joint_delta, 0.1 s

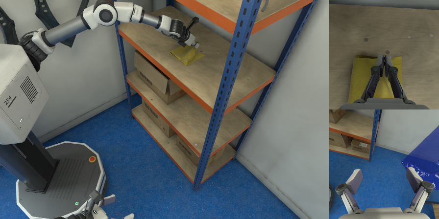R joints 139 43 112 86 -26 -1, 598 -322 934, 63 57 -52, 76 -57 30, 96. L joints 118 17 51 129 35 62, 803 535 1003, 49 50 -72, 71 -70 0, 3. Torso joints 602. Camera 761 -547 1763, -7 63 -78, 99 12 1

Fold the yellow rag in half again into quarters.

R499499499500499501500 L518506509501507489497
